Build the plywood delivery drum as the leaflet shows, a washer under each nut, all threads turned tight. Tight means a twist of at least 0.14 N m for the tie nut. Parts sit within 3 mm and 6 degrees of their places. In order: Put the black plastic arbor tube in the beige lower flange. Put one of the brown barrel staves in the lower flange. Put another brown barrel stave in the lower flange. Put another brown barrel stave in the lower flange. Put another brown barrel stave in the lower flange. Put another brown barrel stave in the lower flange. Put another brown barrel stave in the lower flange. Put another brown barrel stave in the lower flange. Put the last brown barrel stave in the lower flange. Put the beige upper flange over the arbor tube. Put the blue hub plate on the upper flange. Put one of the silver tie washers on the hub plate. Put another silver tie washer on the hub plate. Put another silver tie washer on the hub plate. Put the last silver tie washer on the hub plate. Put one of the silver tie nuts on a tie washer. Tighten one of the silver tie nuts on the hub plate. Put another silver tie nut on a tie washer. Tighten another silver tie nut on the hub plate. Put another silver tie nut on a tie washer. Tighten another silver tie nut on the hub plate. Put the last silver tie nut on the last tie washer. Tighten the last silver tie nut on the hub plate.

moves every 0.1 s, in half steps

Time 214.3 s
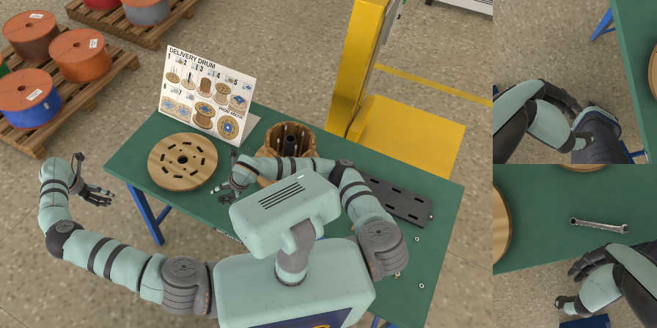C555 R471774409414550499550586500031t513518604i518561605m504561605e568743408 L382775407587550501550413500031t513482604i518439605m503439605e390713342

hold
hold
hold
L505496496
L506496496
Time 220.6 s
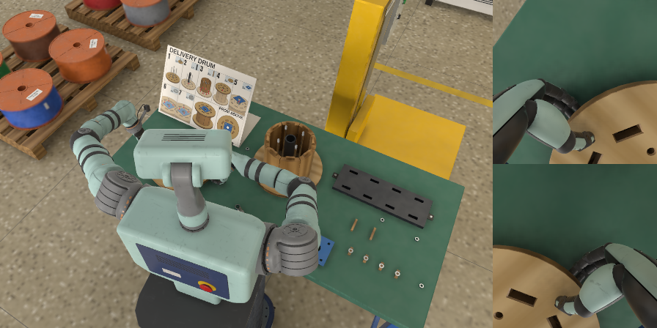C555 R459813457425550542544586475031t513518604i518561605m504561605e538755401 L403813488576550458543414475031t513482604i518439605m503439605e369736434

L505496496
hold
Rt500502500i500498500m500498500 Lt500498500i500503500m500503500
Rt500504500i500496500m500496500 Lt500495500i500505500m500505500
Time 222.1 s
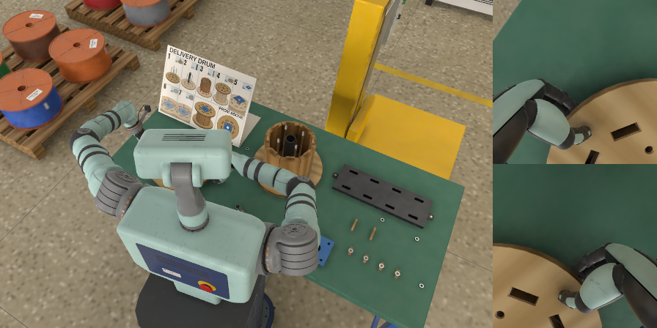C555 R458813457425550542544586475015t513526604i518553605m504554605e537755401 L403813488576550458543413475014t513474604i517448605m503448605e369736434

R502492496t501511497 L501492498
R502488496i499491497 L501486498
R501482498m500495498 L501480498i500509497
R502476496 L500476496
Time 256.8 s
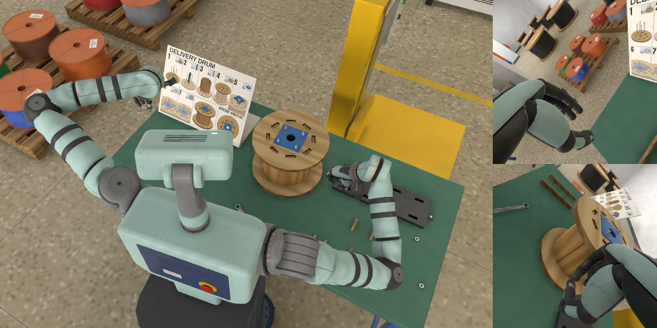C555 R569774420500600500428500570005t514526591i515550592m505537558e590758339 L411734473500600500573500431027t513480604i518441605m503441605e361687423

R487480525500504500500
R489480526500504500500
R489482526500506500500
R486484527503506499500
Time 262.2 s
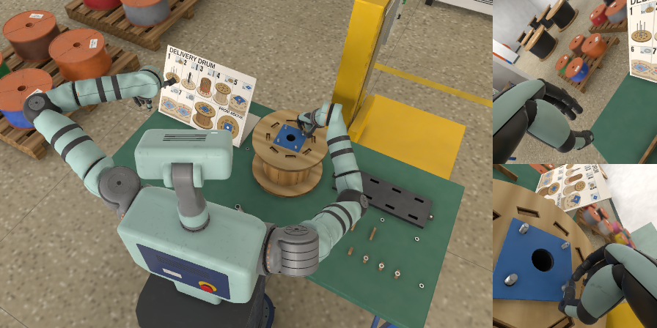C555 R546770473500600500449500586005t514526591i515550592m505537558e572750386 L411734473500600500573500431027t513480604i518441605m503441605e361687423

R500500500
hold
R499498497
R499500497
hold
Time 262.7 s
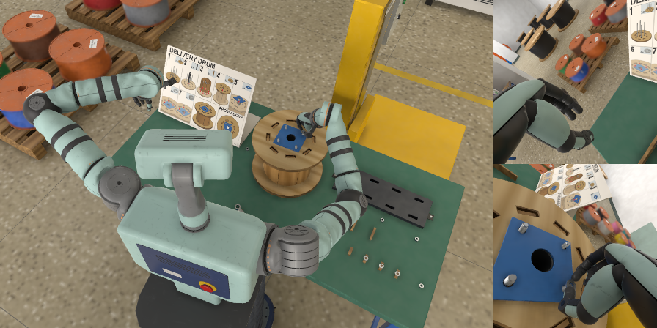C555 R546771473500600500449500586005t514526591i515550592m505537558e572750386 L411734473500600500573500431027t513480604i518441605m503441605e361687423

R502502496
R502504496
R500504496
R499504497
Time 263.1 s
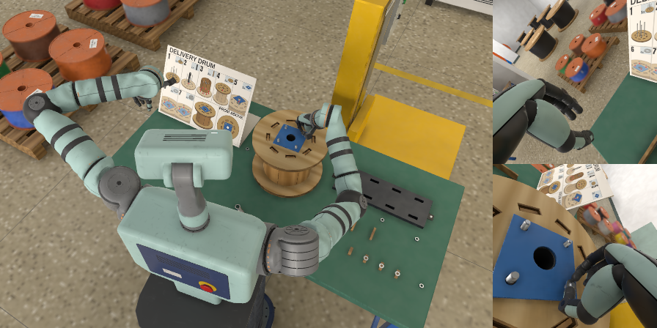C555 R546772473500600500449500586005t514526591i515550592m505537558e572751386 L411734473500600500573500431027t513480604i518441605m503441605e361687423

R501504498
R501504498
hold
hold
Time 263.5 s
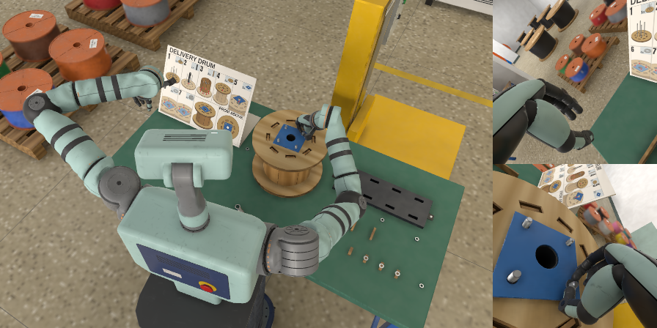C555 R546774473500600500449500586005t514526591i515550592m505537558e572751386 L411734473500600500573500431027t513480604i518441605m503441605e361687423

hold
Rt500501500i500499499
Rt500501500i500499500
Rt500499500i500501500
Rt500498500i500502500
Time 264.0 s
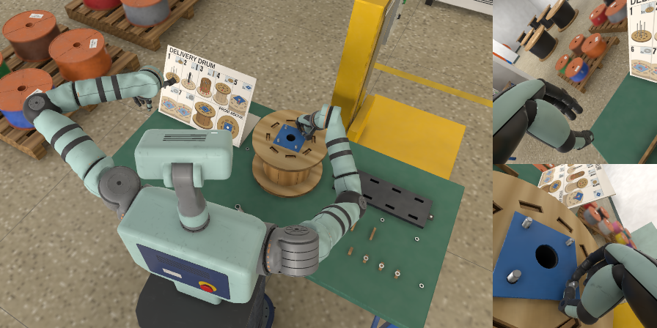C555 R546774473500600500449500586005t514526591i515550592m505537558e572751386 L411734473500600500573500431027t513480604i518441605m503441605e361687423

Rt500497500i500503500
Rt500497500i499506500m500500502
Rm500500503
Rm500500504
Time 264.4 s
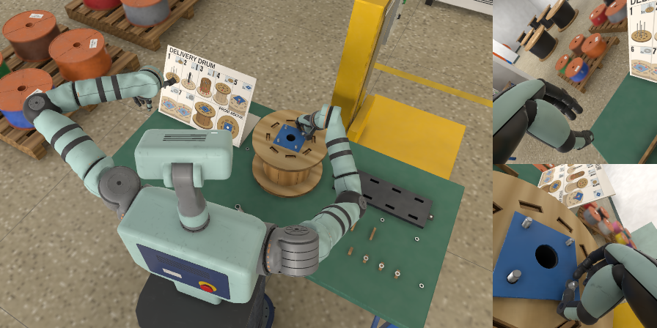C555 R546774473500600500449500586010t514523591i514555592m505536559e572751386 L411734473500600500573500431027t513480604i518441605m503441605e361687423

Ri500501500
hold
hold
hold
R501486494
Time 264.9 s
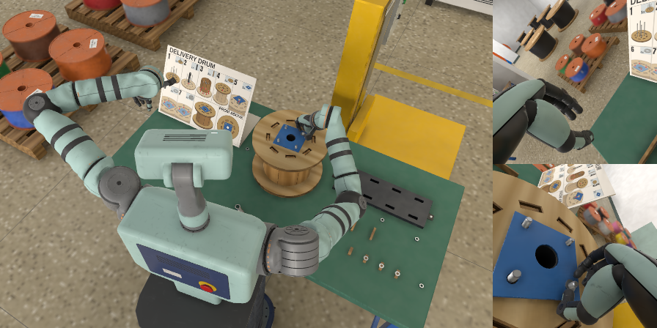C555 R546773473500600500449500586011t514523591i514556592m505536562e572751386 L411734473500600500573500431027t513480604i518441605m503441605e361687423

R505468489
R511460479500498500500
R518464464497496501500
R526470448497492501500
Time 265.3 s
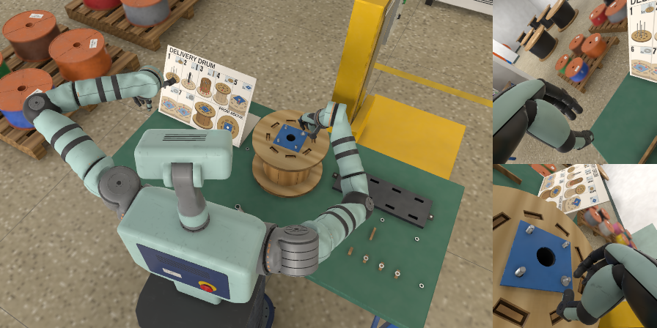C555 R549766468500600499447501585011t514523591i514556592m505536562e576748384 L411734473500600500573500431027t513480604i518441605m503441605e361687423

R536474431500490500500m500500501
R546484415500488500500
R552494403499486502500
R555508398499486502500
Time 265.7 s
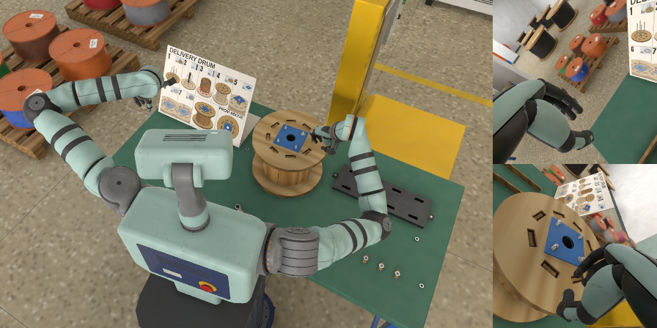C555 R559764449500600501439500580011t514523591i514556592m505536562e586749369 L411734473500600500573500431027t513480604i518441605m503441605e361687423

R555526398497484501500
R554540399497484501500t500501500
R551550400497484501500e515520400
R550556402497486501500
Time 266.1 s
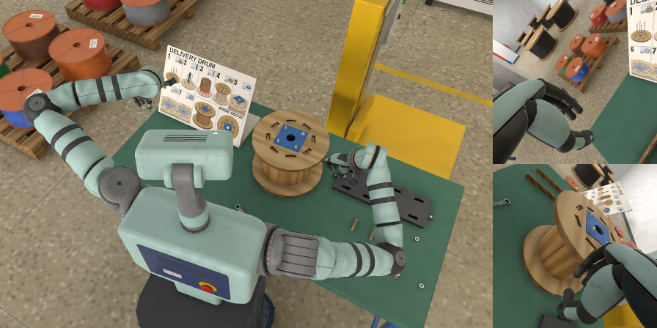C555 R570773427500600500430500572011t514523591i514556592m505536563e592753346 L411734473500600500573500431027t513480604i518441605m503441605e361687423

R549556404498486499500
R549556404498484499500
R550556402498484499500
R552556403498486499500
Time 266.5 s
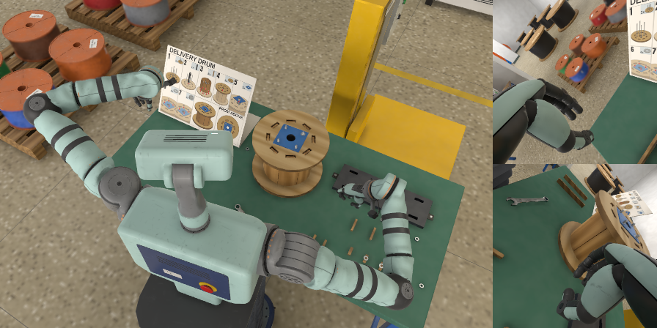C555 R580785409500600500424500565010t514523591i514556592m505536563e592753325 L411734473500600500573500431027t513480604i518441605m503441605e361687423

R552558403497486501500
R549558404498486499500e486490432
R549556404498486499500e485490441
R546552411498486499500
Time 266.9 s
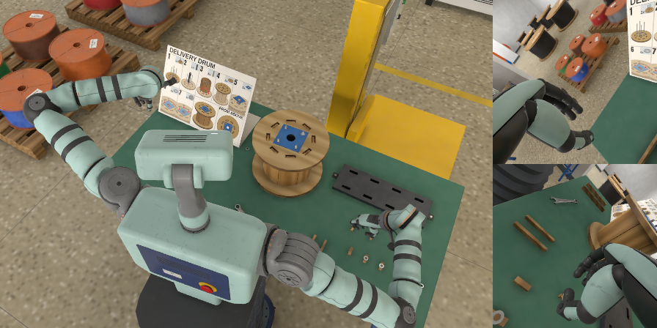C555 R591797388500600500417500556010t514523591i514556592m505536563e589751309 L411734473500600500573500431027t513480604i518441605m503441605e361687423

R539546423498488499500
R530538441498490499500
R518532460498492499500
R510532476
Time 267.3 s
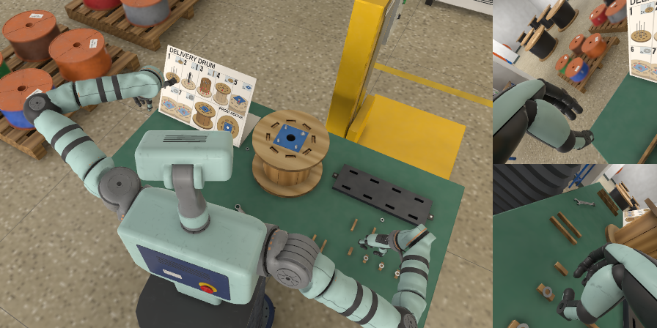C555 R598808374500600500413500549010t514523591i514556592m505536563e587749303 L411734473500600500573500431027t513480604i518441605m503441605e361687423

R505534487
R502526492
R500510496
hold
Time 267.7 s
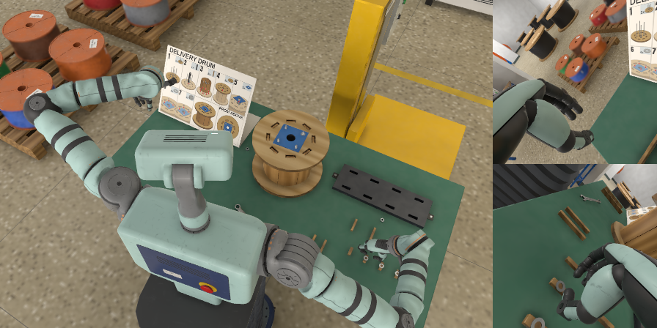C555 R599813373500600499413500549010t514523591i514556592m505536563e586751303 L411734473500600500573500431027t513480604i518441605m503441605e361687423

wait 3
R498496499
R497496501
hold
hold
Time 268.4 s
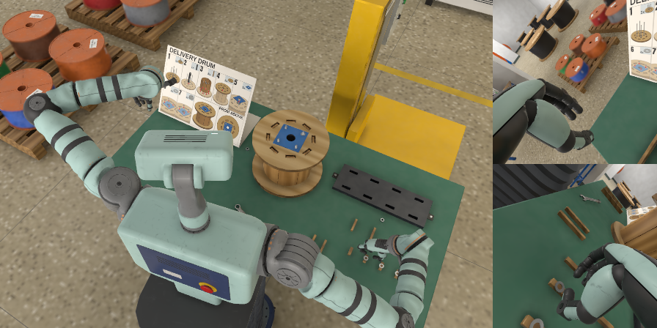C555 R599813373500600499413500549010t514523591i514556592m505536563e586751304 L411734473500600500573500431027t513480604i518441605m503441605e361687423

hold
R494512499502500501500
R490526502503500504500
R492524503503500504500
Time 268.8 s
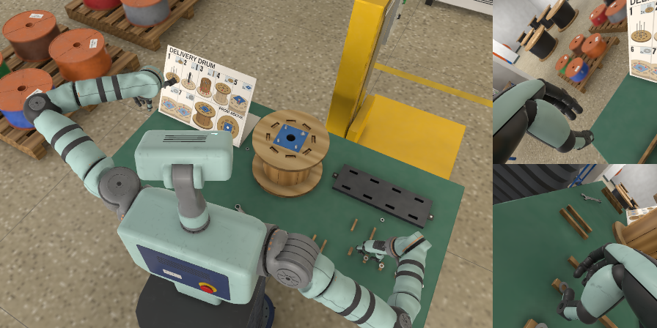C555 R597817374498600500413498549010t514523591i514556592m505536563e586753304 L411734473500600500573500431027t513480604i518441605m503441605e361687423

R496516500
R496514498
R499512497
hold
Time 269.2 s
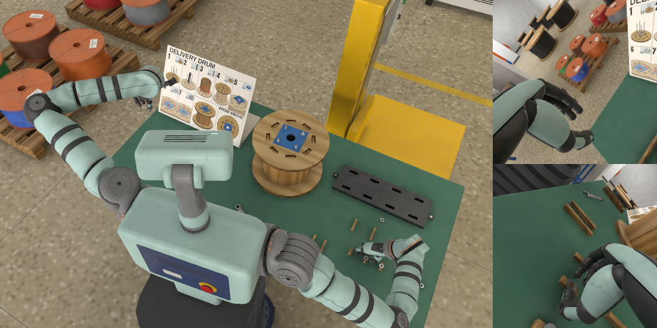C555 R597820374498600501413498549010t514523591i514556592m505536563e585755305 L411734473500600500573500431027t513480604i518441605m503441605e361687423

R498498499
R498498499t500502500i500497500
Rt500504500i500495500
Ri500495500
Rt500503500i501495500
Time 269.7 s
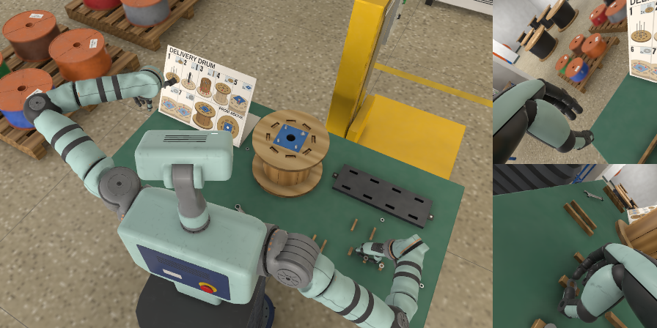C555 R597821374498600501413498549006t515526591i515552592m505536563e585755305 L411734473500600500573500431027t513480604i518441605m503441605e361687423

Ri501495500
Rt500499499i500498499
Ri500498498m500500498
Rt500502498i500497498m500500497
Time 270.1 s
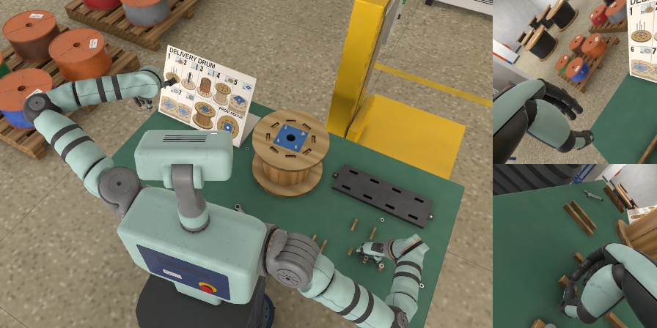C555 R597820374498600501413498549005t514526591i515550592m505536562e585755305 L411734473500600500573500431027t513480604i518441605m503441605e361687423

hold
Ri500498500m500500497
R498494499t500502500
R498492499m500500498
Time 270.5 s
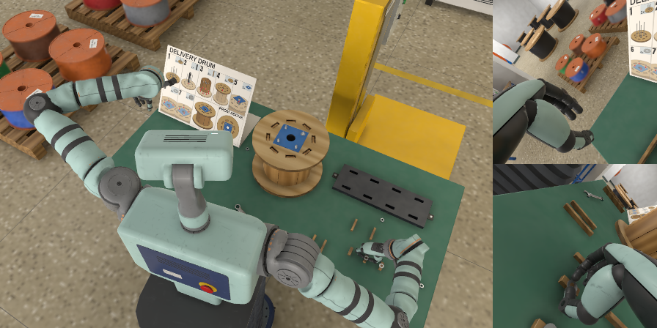C555 R597820374498600501413498549004t514526590i515549592m505537558e585755305 L411734473500600500573500431027t513480604i518441605m503441605e361687423

R499492497t501502500
R499488497
R498484499
R498482499
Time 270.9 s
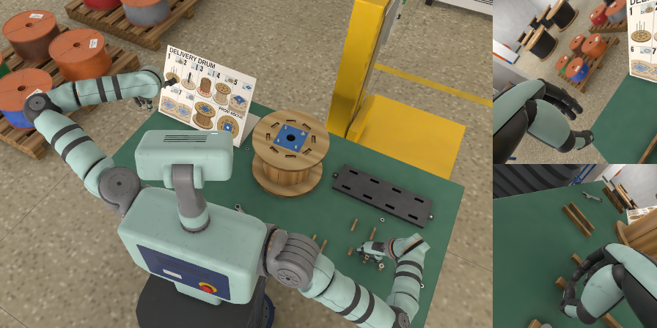C555 R597819374498600501413498549004t515526591i515549592m505537558e585754305 L411734473500600500573500431027t513480604i518441605m503441605e361687423

R499480497
R499476497
R498476499
R498482499
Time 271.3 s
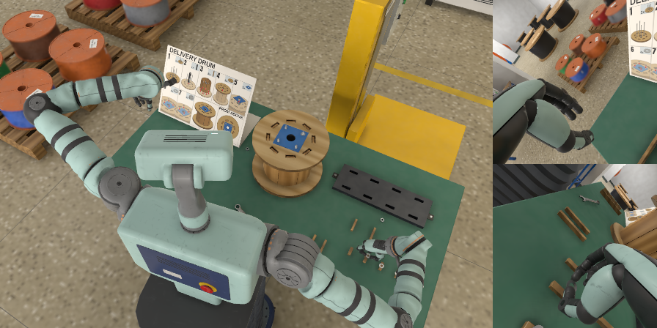C555 R597814374498600501413498549004t515526591i515549592m505537557e586752304 L411734473500600500573500431027t513480604i518441605m503441605e361687423

hold
hold
hold
R492488512e499508506
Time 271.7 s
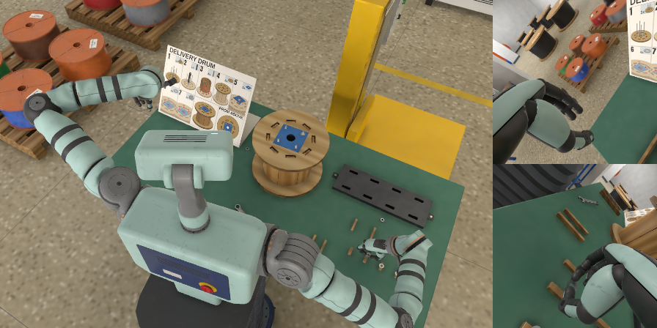C555 R597813374498600501413498549004t515526591i515549592m505537557e586752303 L411734473500600500573500431027t513480604i518441605m503441605e361687423

R484478523
R481474528
R481474528
R482476527
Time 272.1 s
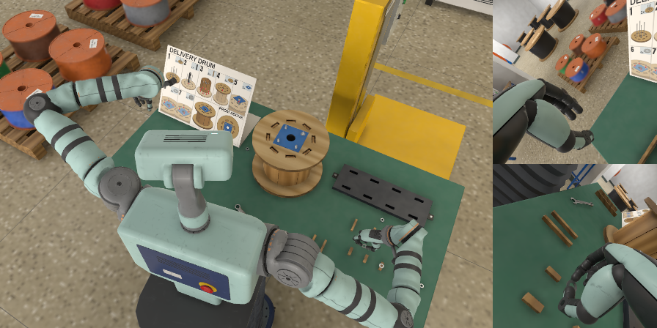C555 R593808381498600501413498549004t515526591i515549592m505537557e587753306 L411734473500600500573500431027t513480604i518441605m503441605e361687423

R482476527
R482476527
R482474527
R479474528
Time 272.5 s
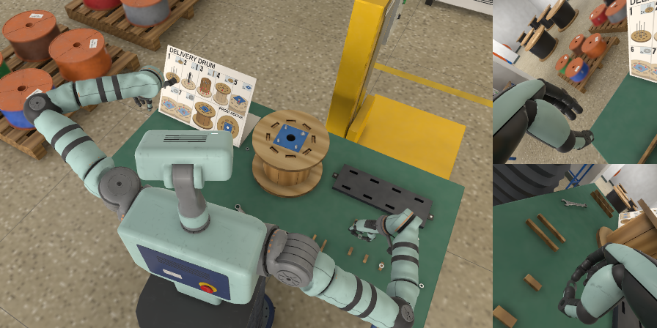C555 R589803387498600500413498549004t515526591i515549592m505537557e588753310 L411734473500600500573500431027t513480604i518441605m503441605e361687423

R479476528
R482476527
R482476527
R482474527
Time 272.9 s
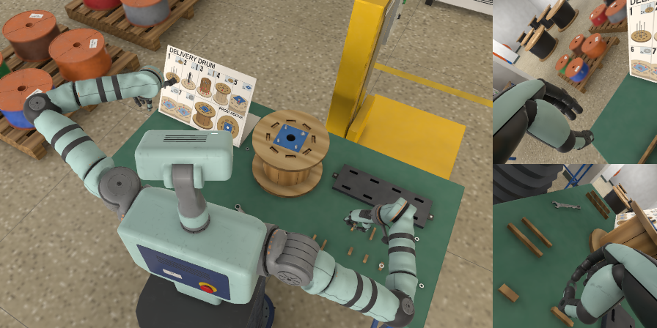C555 R586799393498600500413498549004t515526591i515549592m505537557e590753314 L411734473500600500573500431027t513480604i518441605m503441605e361687423

R482474527
R482476527
R481476528
R481476528
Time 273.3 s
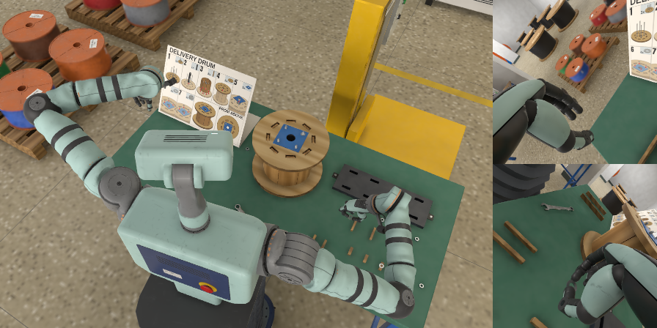C555 R581794400498600500413498549004t515526591i515549592m505537557e591753319 L411734473500600500573500431027t513480604i518441605m503441605e361687423

R480476526
R480474526
R482474527
R482476527
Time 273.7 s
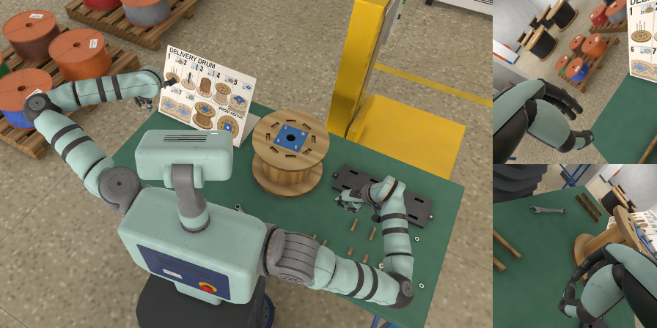C555 R578789406498600500413498549004t515526591i515549592m505537557e592753325 L411734473500600500573500431027t513480604i518441605m503441605e361687423

R482476527e500504531
R482476527e499504533
R482476527500500500500e501500532
R482476527e503500533
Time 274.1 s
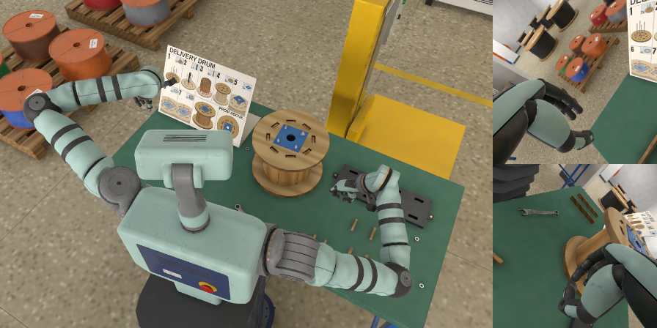C555 R574784413498600500413499549004t515526591i515549592m505537557e592753332 L411734473500600500573500431027t513480604i518441605m503441605e361687423

R482476527e501500532
R482476527501500498500
R482474527
R480474526
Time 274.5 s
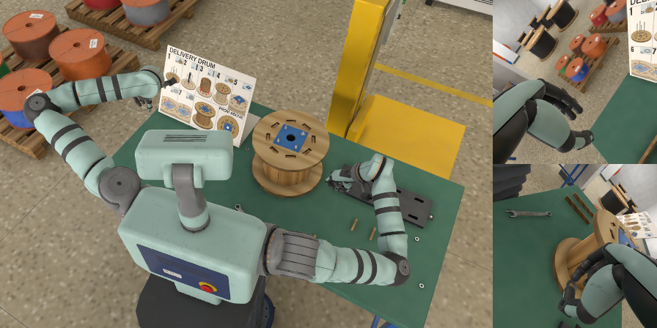C555 R570779419499600500413499549004t515526591i515549592m505537557e593752339 L411734473500600500573500431027t513480604i518441605m503441605e361687423

R480474526
R482476527
R482476527
R482476527
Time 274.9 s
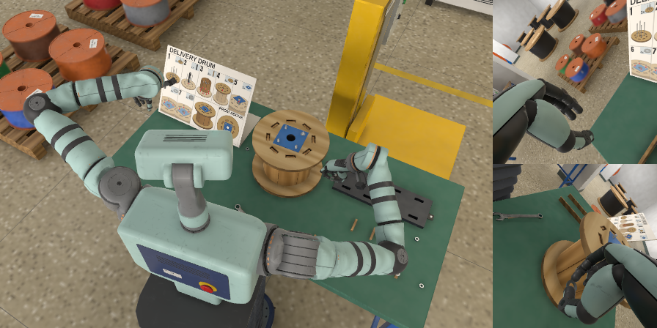C555 R566775425499600500413499549004t515526591i515549592m505537557e593751347 L411734473500600500573500431027t513480604i518441605m503441605e361687423

R482476527
R482474527
R482476527
R482476527
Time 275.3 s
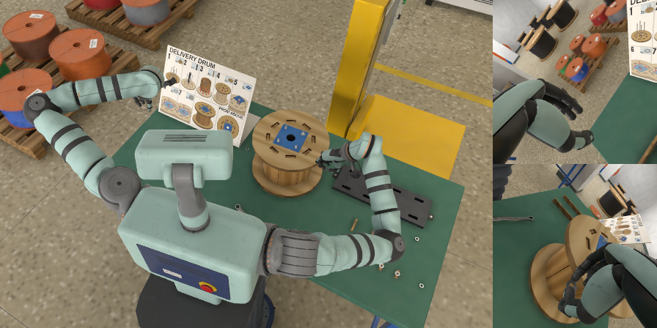C555 R562769432499600500413499549004t515526591i515549592m505537557e592749354 L411734473500600500573500431027t513480604i518441605m503441605e361687423

R482476527
R482476527500500500500
R482474527
R482474527
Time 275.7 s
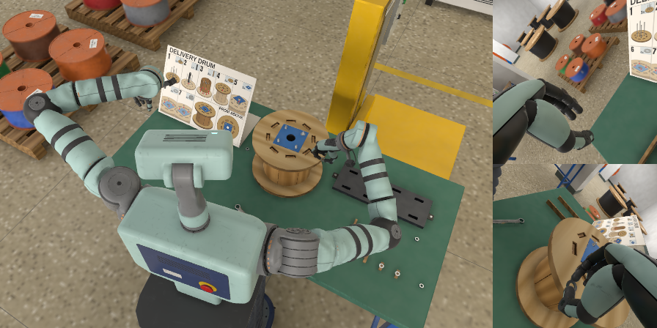C555 R558764439499600500413500549004t515526591i515549592m505537557e590747362 L411734473500600500573500431027t513480604i518441605m503441605e361687423

R480476526
R482478527
R482476527
R482478527
